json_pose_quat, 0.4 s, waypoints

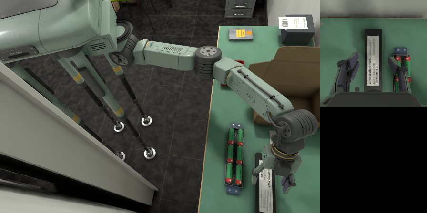R 645 -593 69, -14 -38 -91, -94 33 0, 78. Base. Camera 405 -679 813, -8 50 -86, 98 -12 -17
{"arm": {"position": [0.645, -0.593, 0.069], "rotation": [0.170, 0.568, -0.797, 0.118], "gripper": 0.078}, "base": [0.000, 0.000, 0.000]}

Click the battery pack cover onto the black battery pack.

{"arm": {"position": [0.647, -0.592, 0.027], "rotation": [0.172, 0.571, -0.793, 0.122]}}
